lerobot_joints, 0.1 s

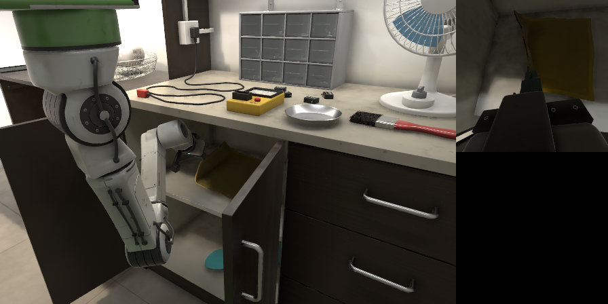R joints 13 9 -49 119 -14 -80 24, 832 178 543, 74 15 -66, 20 -98 0, 2. Torso joints 77. Camera 49 -480 1018, 75 52 -41, 56 -83 -2
{"j1.pos": 12.7, "j2.pos": 8.8, "j3.pos": -49.5, "j4.pos": 119.1, "j5.pos": -13.8, "j6.pos": -80.5, "j7.pos": 24.2, "grip.pos": 2, "t1.pos": 77.3}

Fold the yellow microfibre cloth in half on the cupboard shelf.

{"j1.pos": 14.5, "j2.pos": 5.7, "j3.pos": -47.5, "j4.pos": 121.4, "j5.pos": -16.9, "j6.pos": -81.8, "j7.pos": 24.6, "grip.pos": 1, "t1.pos": 77.3}
